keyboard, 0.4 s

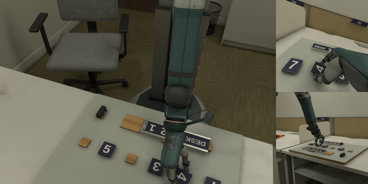R 124 656 320, 34 90 -26, -60 -1 -80, 24, tips 15 20 124, 16 72 125, 7 44 65. Camera 689, 0 70 71, 100 0 0

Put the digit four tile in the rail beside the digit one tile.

> a1 f1 w2 k14 e13 l14 x15
